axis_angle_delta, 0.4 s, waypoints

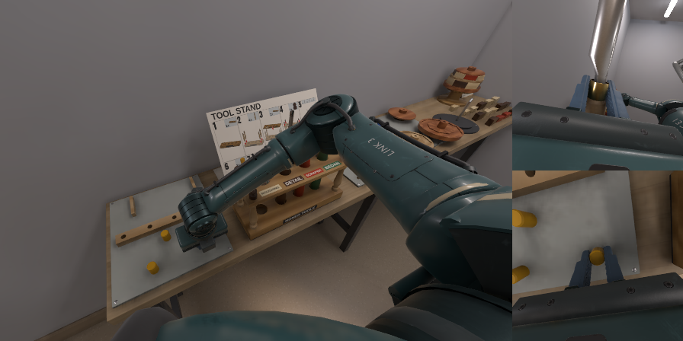R 438 -36 -13, 27 2 -96, 6 -100 0, 21. L 336 342 506, 46 -83 32, -87 -48 1, 26. Base. Head -25 42. Camera 105 -35 524, 67 -31 -67, -42 -91 0

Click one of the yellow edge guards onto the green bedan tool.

right position: 0.0 -0.3 5.8; gripper: 0.0
left position: 0.0 0.0 0.1; rotation: -0.70 -0.72 -0.01 0.1; gripper: 0.0
base: 0.0 0.0 0.0
